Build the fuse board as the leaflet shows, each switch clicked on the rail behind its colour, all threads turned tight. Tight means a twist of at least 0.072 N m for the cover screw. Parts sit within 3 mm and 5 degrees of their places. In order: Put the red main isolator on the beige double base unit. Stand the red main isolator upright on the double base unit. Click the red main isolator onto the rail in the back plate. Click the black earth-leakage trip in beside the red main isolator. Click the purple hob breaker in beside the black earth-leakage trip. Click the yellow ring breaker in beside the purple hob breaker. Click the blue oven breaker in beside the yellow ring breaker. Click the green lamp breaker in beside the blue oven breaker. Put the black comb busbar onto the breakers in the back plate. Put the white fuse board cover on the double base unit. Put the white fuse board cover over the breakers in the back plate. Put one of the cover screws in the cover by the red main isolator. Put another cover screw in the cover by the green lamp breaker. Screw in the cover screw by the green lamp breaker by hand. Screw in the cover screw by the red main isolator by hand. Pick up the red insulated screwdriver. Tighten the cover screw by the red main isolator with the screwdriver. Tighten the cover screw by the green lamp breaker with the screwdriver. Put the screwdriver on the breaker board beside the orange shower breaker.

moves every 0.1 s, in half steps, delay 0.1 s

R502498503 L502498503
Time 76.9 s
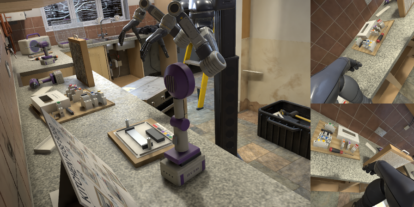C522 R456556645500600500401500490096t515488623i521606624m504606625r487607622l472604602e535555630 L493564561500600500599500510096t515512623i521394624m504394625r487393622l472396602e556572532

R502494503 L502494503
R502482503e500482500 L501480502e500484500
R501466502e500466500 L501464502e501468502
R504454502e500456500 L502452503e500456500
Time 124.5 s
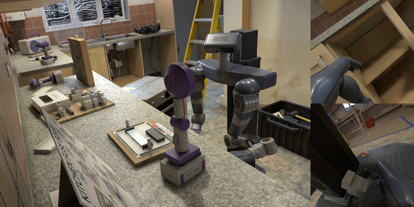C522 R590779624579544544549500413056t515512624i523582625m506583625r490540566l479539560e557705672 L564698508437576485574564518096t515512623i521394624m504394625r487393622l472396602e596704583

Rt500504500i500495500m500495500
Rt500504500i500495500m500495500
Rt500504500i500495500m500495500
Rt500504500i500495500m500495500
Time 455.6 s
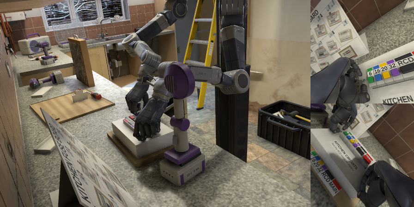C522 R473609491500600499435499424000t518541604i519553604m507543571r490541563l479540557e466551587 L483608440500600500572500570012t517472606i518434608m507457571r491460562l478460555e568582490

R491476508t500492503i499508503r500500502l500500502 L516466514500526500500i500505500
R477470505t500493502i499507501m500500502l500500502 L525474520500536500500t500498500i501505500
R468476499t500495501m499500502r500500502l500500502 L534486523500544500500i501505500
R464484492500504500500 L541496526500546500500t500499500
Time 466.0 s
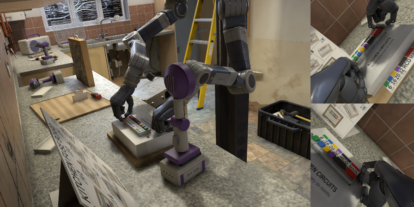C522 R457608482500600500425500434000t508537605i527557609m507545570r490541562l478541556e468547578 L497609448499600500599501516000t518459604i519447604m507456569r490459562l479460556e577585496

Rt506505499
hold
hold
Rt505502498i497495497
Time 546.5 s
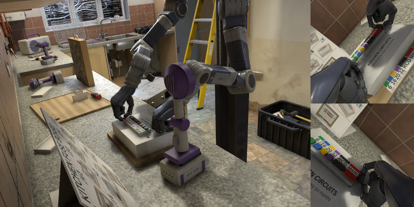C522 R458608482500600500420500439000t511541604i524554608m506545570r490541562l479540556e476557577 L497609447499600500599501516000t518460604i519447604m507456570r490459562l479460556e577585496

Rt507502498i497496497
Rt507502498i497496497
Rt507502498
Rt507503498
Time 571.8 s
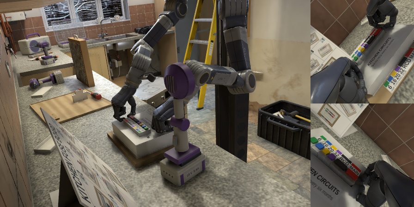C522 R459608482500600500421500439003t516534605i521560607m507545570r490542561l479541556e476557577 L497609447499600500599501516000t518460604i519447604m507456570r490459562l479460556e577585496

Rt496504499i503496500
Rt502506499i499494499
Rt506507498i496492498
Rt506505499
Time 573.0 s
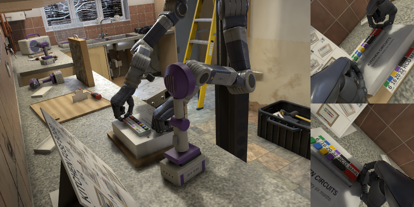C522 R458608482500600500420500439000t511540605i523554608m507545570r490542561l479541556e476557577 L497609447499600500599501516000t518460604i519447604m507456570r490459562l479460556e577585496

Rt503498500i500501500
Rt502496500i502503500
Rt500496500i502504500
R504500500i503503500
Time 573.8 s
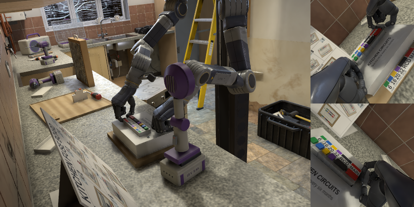C522 R459608482500600501421500439001t510536605i526558607m507545570r490542561l479541556e476558577 L497609447499600500599501516000t518460604i519447604m507456570r490459562l479460556e577585496

Rt502505500i499496500
Rt505506498i497493498
Rt506507498i495492497
Rt504503499i496495498
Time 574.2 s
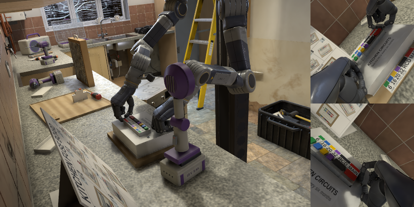C522 R458608482500600501420500440000t510540605i526554608m507545570r490542561l479541556e476557577 L497609447499600500599501516000t518460604i519447604m507456570r490459562l479460556e577585496

hold
R504500500
Rt505503499
hold
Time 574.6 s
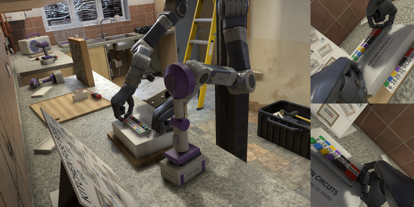C522 R458608482500600500420500439000t511541605i524554608m507545570r490542561l479541556e476557577 L497609447499600500599501516000t518460604i519447604m507456570r490459562l479460556e577585496

hold
Rt505503498
hold
hold
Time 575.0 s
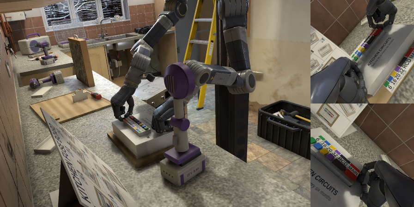C522 R458608482500600501420500439000t511541605i524554609m507545570r490542561l479541556e476557577 L497609447499600500599501516000t518460604i519447604m507456570r490459562l479460556e577585496

Rt500497500i500501499
Rt498496500i502504500
Rt498496500
R504498500t498497500i503502500
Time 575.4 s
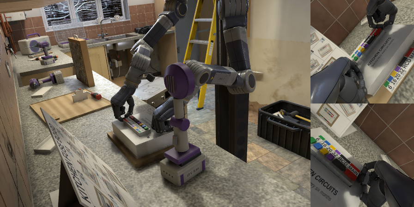C522 R458608482500600501421501439000t511539605i525556608m507545570r490542561l479541556e476557577 L497609447499600500599501516000t518460604i519447604m507456570r490459562l479460556e577585496

Rt498499500
Rt498500500i502499500
Rt499502500
Rt500503500i499497500
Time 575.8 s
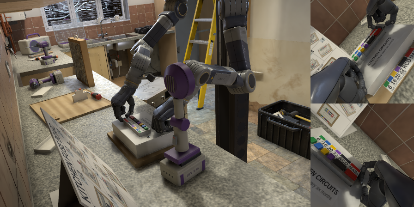C522 R458608482500600501420501439000t508536605i527557608m507545570r490542561l479541556e476557577 L497609447499600500599501516000t518460604i519447604m507456570r490459562l479460556e577585496

Rt504506499i497494498
Rt506507498i495492497
Rt506504499i496494498
hold
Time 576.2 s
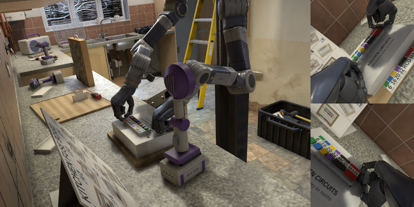C522 R458608482500600501420501440000t510541605i526554607m507545570r490542561l479541556e476557577 L497609447499600500599501516000t518460604i519447604m507456570r490459562l479460556e577585496

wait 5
Rt505503498
Ri497496497
Rt501498500i499500499
Rt499496500i502502499
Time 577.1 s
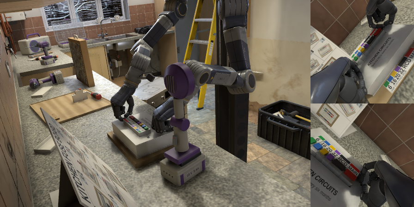C522 R458608482500600501420500439000t511541605i524554609m507545570r490542561l479541556e476557577 L497609447499600500599501516000t518460604i519447604m507456570r490459562l479460556e577585496

Rt498495500i504503499
hold
Rt498499500
Rt498501500i501500501
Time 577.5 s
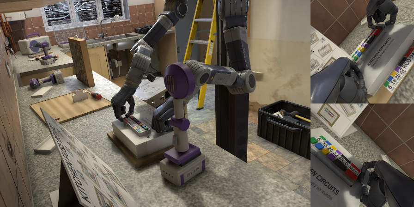C522 R458608482500600501420501439000t509536605i527557607m507545570r490542561l479541556e476557577 L497609447499600500599501516000t518460604i519447604m507456570r490459562l479460556e577585496

Ri501500501
Rt500502500i500499500
Rt503504499i498496499
Rt506507499i496493498
Rt506507498i496493498
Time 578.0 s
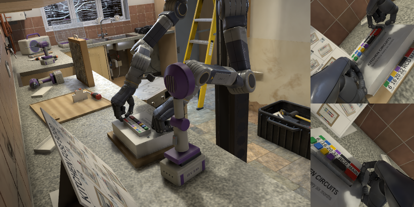C522 R458608482500600501420501440000t508538605i527556608m507545570r490542561l479541556e476557577 L497609447499600500599501516000t518460604i519447604m507456570r490459562l479460556e577585496

Rt505503499i497495498
hold
hold
hold
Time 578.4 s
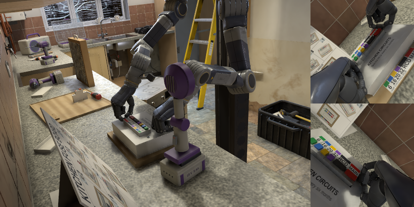C522 R458608482500600500421500439000t511540605i525554609m507545570r490542561l479541556e476557577 L497609447499600500599501516000t518460604i519447604m507456570r490459562l479460556e577585496

hold
hold
hold
hold
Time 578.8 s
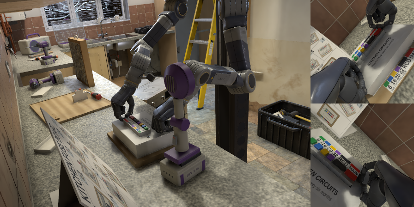C522 R458607482500600500421500439000t511540605i525554609m507545570r490542561l479541556e476557577 L497609447499600500599501516000t518460604i519447604m507456570r490459562l479460556e577585496

hold
Rt502503498i498497497
Rt499498499i501501499
Rt498496500i503503500
Rt499496500i502504500
Rt502497500i498504500
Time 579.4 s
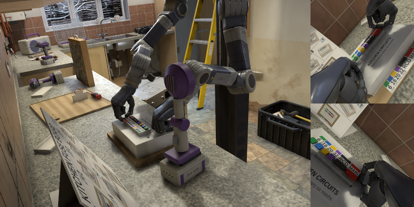C522 R458608482500600501421501439000t510538605i526555608m507545570r490542561l479541556e476557577 L497609447499600500599501516000t518460604i519447604m507456570r490459562l479460556e577585496

Rt506498500i495504500
Rt507498500i494503500
Rt499500500i501500500
Rt499499501i500501500m500499502r500500502l500499501
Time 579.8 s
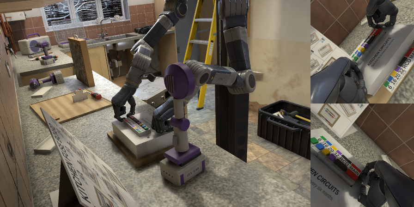C522 R459608482500600501421501439002t515535605i521560608m507545570r490542561l479541556e476557577 L497609447499600500599501516000t518460604i519447604m507456570r490459562l479460556e577585496

Rt502498502i497501500m500499505l500498503
hold
Rt503498501r500500502l500499502
R498502501r500499501l500500501
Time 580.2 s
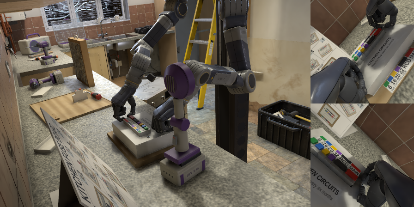C522 R459608482500600501421500439004t517533606i519561608m507544574r490542563l479539558e476557577 L497609447499600500599501516000t518460604i519447604m507456570r490459562l479460556e577585496

R498502501498500501500l500500501
Rr500499501
hold
hold
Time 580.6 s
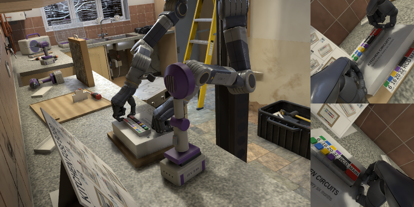C522 R458608482500600500421500439005t517532607i518561608m507544574r490541564l478539559e476558577 L497609447499600500599501516000t518460604i519447604m507456570r490459562l479460556e577585496

Rt500505500i500495500r500499501
hold
Ri500495500
Rt500500499i501495500
Rt500497499i500499499
Rt500500498i500498498m500500499r500500499l501500499
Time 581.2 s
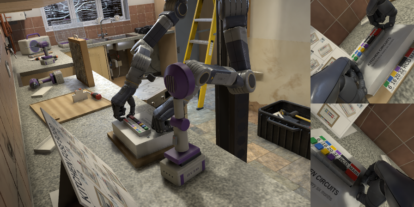C522 R458608482500600500421500439000t517536606i519556608m507544574r490540566l478539560e476558577 L497609447499600500599501516000t518460604i519447604m507456570r490459562l479460556e577585496

Rt500502499i500497498m500500497r500500497l501500497
hold
Ri501496499m500500497r500500497l501500497
Rt501503499m500500497r500500497l500500498
Rm500500497l500501498
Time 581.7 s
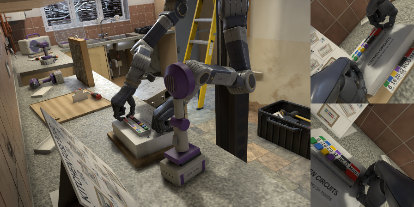C522 R458608482500600500421500439000t517536606i519556608m507544571r490540563l479539557e476558577 L497609447499600500599501516000t518460604i519447604m507456570r490459562l479460556e577585496

Rm500500497r500501498
Rm500500497r499501498l500501498
hold
Rr500501498l500501499
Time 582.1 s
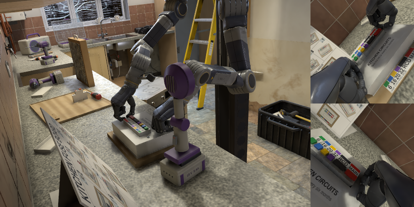C522 R458608482500600500421500439000t518536605i519556608m507544567r490541560l479540554e476558577 L497609447499600500599501516000t518460604i519447604m507456570r490459562l479460556e577585496

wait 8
Rt500502499i500499499m500500501r500500501l500500501
Rt500498500i500504500m500500502r500500502l500500502
Rt499497500i501505500m500500503r500499503
Rt497498500i504503500m500500503l500499502
Rt493500500i506500500m500500503r500500502l501499502
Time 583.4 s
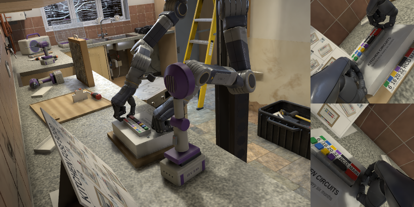C522 R458608482500600500421500439001t517535605i519558607m507544568r490541560l478541555e476558577 L497609447499600500599501516000t518460604i519447604m507456570r490459562l479460556e577585496

Rt492501500i508497500r500500502
Rt494502500i504496500m500500502
Rt499504500i501495500l500500501
Rt504506499i497493499r500500501
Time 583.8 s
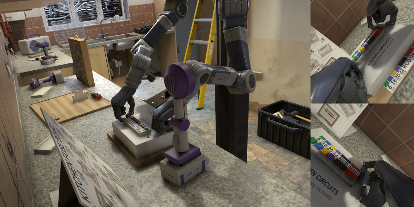C522 R458608482500600500420500439000t509535605i527557607m507544571r491541563l479540557e476558577 L497609447499600500599501516000t518460604i519447604m507456570r490459562l479460556e577585496

Rt505508498i495492497m500500501l500500501
Rt505505499i496494498r500500501
hold
Rt506503498i497495497l500500501
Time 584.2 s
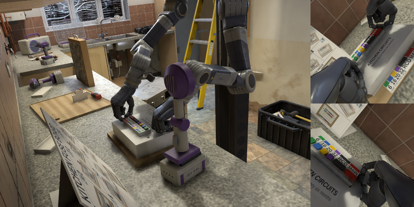C522 R458608482500600500420500439000t511540605i525554608m507544573r491541564l479540558e476558577 L497609447499600500599501516000t518460604i519447604m507456570r490459562l479460556e577585496

Ri496496497
Rt507503498m500500501r500500501
Rt507504497
Rt507505497i498495497
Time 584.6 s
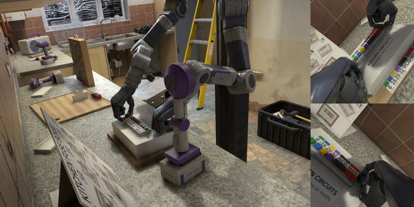C522 R458608482500600500421500439000t512538606i522555609m507544573r491541564l479540559e476558578 L497609447499600500599501516000t518460604i519447604m507456570r490459562l479460556e577585496

Rt506505497
Rt505506497
Rt503499500i499501500
Rt503497499i499505499
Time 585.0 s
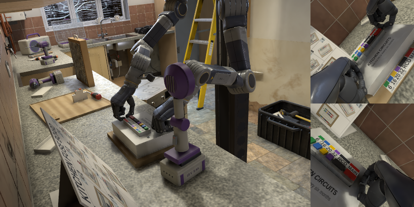C522 R458608482500600500421500439000t517537606i519555608m507544574r491541565l479540559e476558578 L497609447499600500599501516000t518460604i519447604m507456570r490459562l479460556e577585496

hold
Rt498497500i502504500
Rt494499500i506501500
Rt490501500i508498500
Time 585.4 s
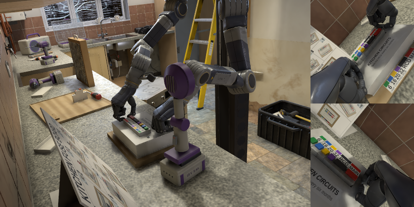C522 R458608482500600500421500439002t519534605i518559607m507544574r491541565l479540559e476558577 L497609447499600500599501516000t518460604i519447604m507456570r490459562l479460556e577585496

Rt491502500i507496500
Rt496504500i503495500
Rt501506499i498494499
Rt505508499i495492498
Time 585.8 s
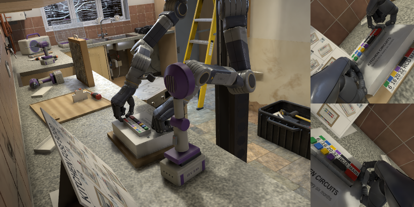C522 R458608482500600500421500439000t509535605i527557608m507544574r491541565l479540559e476558577 L497609447499600500599501516000t518460604i519447604m507456570r490459562l479460556e577585496

Rt506505499
hold
hold
Rt505503498i497496497
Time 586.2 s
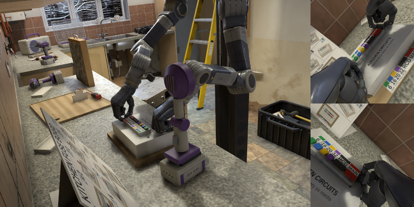C522 R458608482500600500421500439000t511540605i524554608m507544574r491541565l479540559e476558577 L497609447499600500599501516000t518460604i519447604m507456570r490459562l479460556e577585496

Rt506503498
Rt507503498i497496497
Rt507504497i497495497
Rt507504497
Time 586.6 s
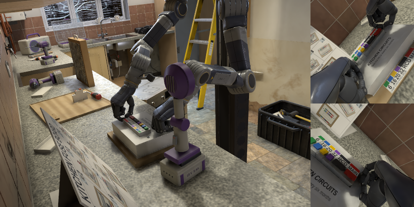C522 R458608482500600500421500439000t513539606i522555608m507544574r491541565l479540559e476558578 L497609447499600500599501516000t518460604i519447604m507456570r490459562l479460556e577585496

hold
Rt504499500i500501500
Rt503498499i500503500
Rt503497500i500505500
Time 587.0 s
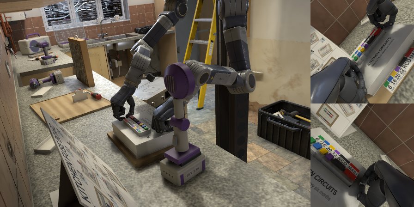C522 R458608482500600500420500439000t517537606i519555608m507544574r491541565l479540559e476558578 L497609447499600500599501516000t518460604i519447604m507456570r490459562l479460556e577585496

Rt500497500
Rt495499500i504502500
Rt491500500i507499500
Rt490502500i508497500
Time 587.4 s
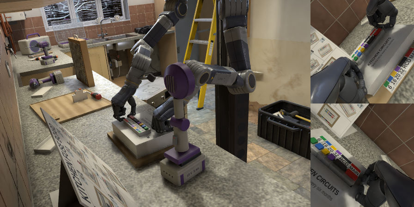C522 R458608482500600500421500439003t518534605i520560608m507544574r491541565l479540559e476558577 L497609447499600500599501516000t518460604i519447604m507456570r490459562l479460556e577585496

Rt494503500i505496500
Rt499505499i500495499
Rt504507498i496493498
Rt505507498i495492497
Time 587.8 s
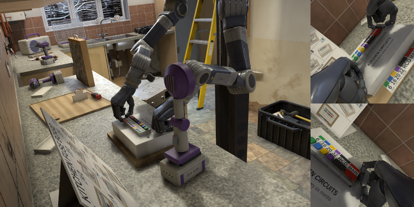C522 R458608482500600500420500439000t509537605i527556608m507544574r491541565l479540559e476558577 L497609447499600500599501516000t518460604i519447604m507456570r490459562l479460556e577585496

Rt505504500i497495499
Rt505503499
Rt506503498i497496497
Rt507503498
